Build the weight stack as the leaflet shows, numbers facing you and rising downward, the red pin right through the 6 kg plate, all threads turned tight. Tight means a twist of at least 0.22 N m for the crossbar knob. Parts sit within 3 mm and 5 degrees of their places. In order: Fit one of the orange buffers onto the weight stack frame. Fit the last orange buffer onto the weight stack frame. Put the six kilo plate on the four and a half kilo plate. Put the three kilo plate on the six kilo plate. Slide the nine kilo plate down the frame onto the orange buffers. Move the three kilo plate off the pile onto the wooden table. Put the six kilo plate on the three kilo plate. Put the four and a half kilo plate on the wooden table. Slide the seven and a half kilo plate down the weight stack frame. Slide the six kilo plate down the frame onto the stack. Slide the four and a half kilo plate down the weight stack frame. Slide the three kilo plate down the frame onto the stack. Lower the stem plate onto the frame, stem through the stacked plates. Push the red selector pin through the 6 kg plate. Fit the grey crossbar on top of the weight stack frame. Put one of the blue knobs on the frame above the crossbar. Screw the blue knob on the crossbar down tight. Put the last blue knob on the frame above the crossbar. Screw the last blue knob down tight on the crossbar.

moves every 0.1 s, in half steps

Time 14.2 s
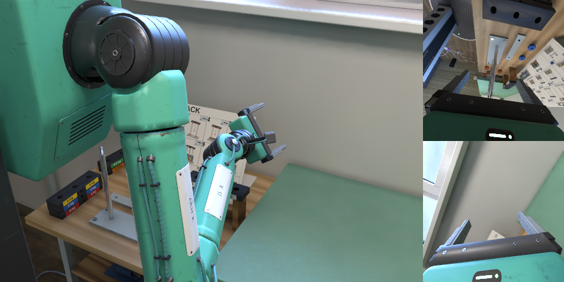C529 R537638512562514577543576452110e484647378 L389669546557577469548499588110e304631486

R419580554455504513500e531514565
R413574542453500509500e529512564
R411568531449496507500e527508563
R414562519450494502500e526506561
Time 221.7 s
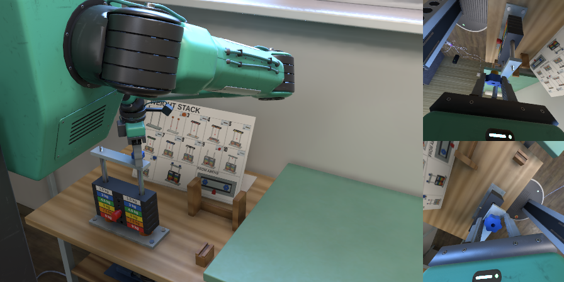C529 R447664517500600501533500406048e531589482 L405650524556577468550500587035e307633482

R502498497500388500500
R501498498500390500500
R499498497500390500500
R501498496500388500500
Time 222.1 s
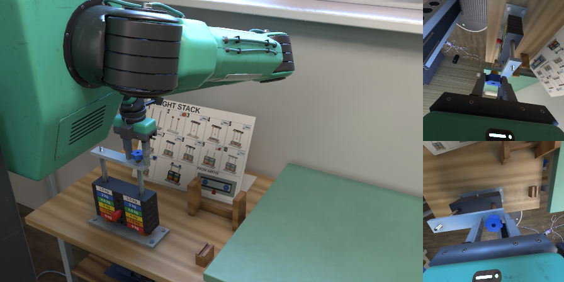C529 R447664517500600500592500461048e530580487 L405650524556577468550500587035e307633483

R502498497500388500500
R502498497499388502500e493460517
R502498497499388502500
R501498496502396501500
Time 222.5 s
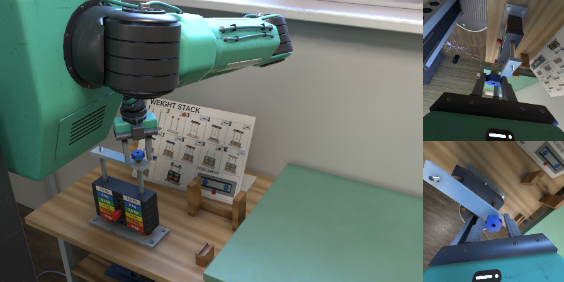C529 R447663517500600500591501541048e528572490 L405650524556577468550500587035e307633483

R499498497502434501500
hold
R502498497
R502498497500500500500
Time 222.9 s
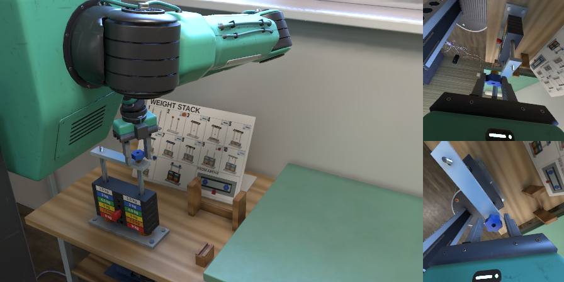C529 R447663517499600500581501558048e528570491 L405650524556577468550500587035e307633483

hold
hold
R499498497500546500460
R499498497500594500460
R501500496500612500462e510530485
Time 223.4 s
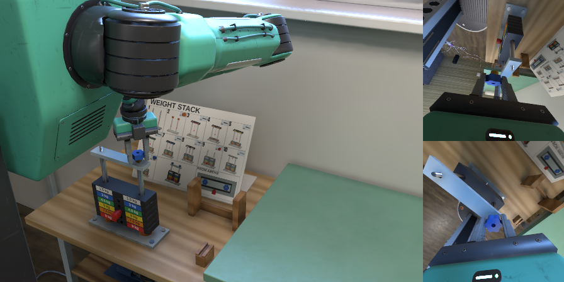C529 R447663517499600500596501529035e529573490 L405650524556577468550500587035e307633483

R501498496500612500500
R499498497500612500500
R499498497500614500500
R499498497500612500500
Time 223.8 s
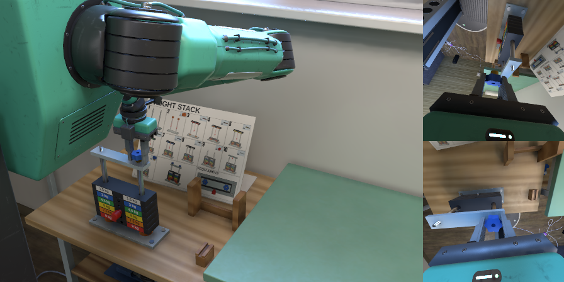C529 R447663517499600500586501449034e530580486 L405650524556577468550500587035e307633482

R499498497500612500500
R499498497500612500500e502536482
R499498497500612500500
R499498497500612500500
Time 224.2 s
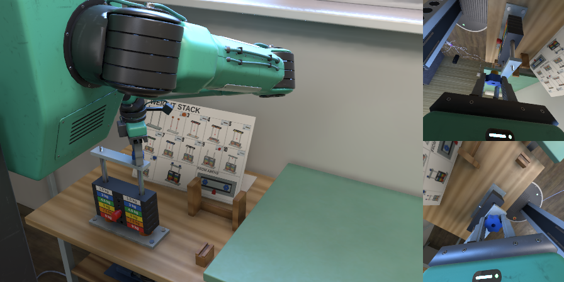C529 R447663517500600501519501402034e531589482 L405650524556577468550500587035e307633482

R499498497500612500500
R499498497499612502500
R499496497499612502500e495540479
R498496496500612500500
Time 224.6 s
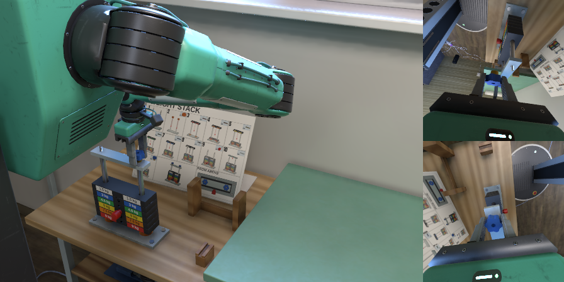C529 R447664517501600501449501414034e530598477 L405650524556577468550500587035e307633482

R498496496500612500500
R498496496501612503500
R498496496501612503500e486544474
R498496496499612502500
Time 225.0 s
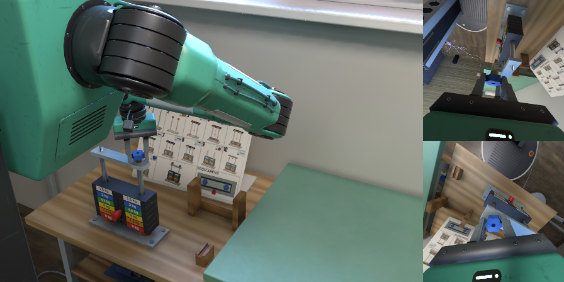C529 R448664517501600500400501491034e528608471 L405650524556577468550500587035e307633483

R497496498499612502500
R497496498502612501500
R497494498502612501500e474544470
R497494498502612501500
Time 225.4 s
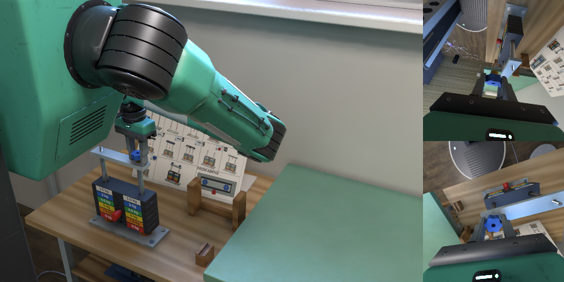C529 R448664517501600499426501568034e523619465 L405650524556577468550500587035e307633482

R496494499502612501500
R496494499501612503500e461548468
R496494499501604503500
R496494499502566501500
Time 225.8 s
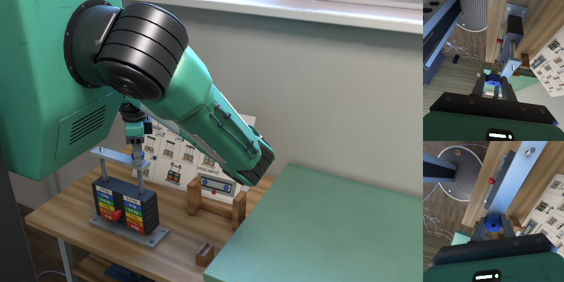C529 R448664517500600499498501600034e515629457 L405650524556577468550500587035e307633482

R496494499502524501500
hold
R496494499502500501500
hold
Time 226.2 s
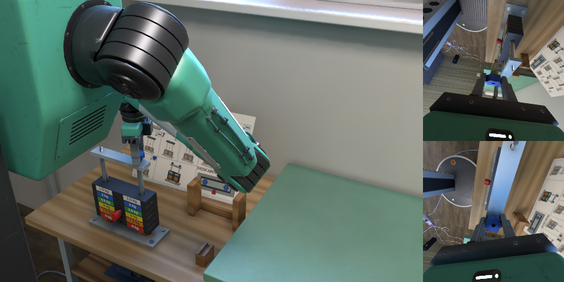C529 R448664517500600499510501600034e514630456 L405650524556577468550500587035e307633482

R496494499502492501514
R496494499502452501500
R498494499502410501500e537456535
R501498498500390500500
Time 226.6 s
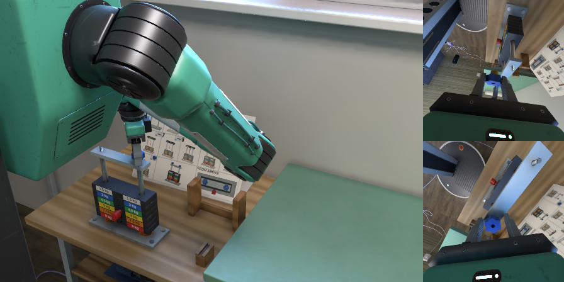C529 R447663517500600500476500597048e518626460 L405650524556577468550500587035e307633482

R502500497500388500500
R503500495500388500500
R502498497500388500500e529446535
R499498497500388500500
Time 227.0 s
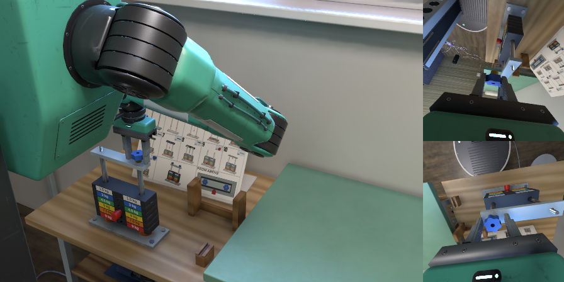C529 R447663517501600500408501538048e525615467 L405650524556577468550500587035e307633482

R499498497500388500500
R501498496500388500500
R502498497500388500500e518450530
R502498497500388500500
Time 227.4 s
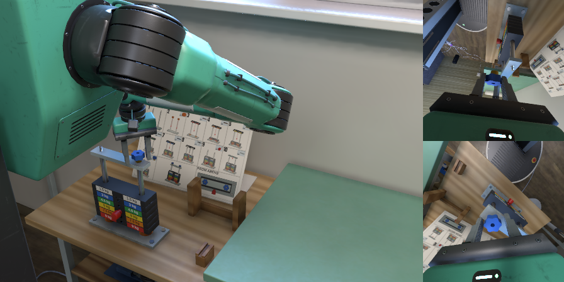C529 R447664517501600500410501457048e529605473 L405650524556577468550500587035e307633482

R502498497500388500500
R501498496500388500500
R499498497500390500500e506452526
R499498497500390500500
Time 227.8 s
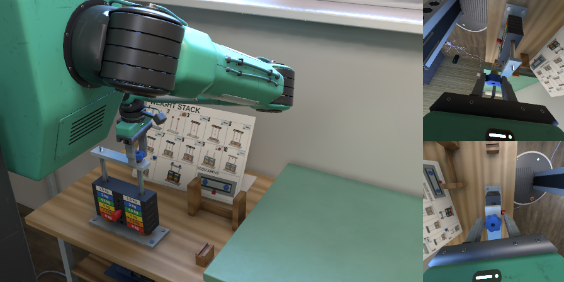C529 R447663517500600501462501408048e531595479 L405650524556577468550500587035e307633482

R501498498500388500500
R502498497500388500500
R502498497500388500500
R501498496500388500500
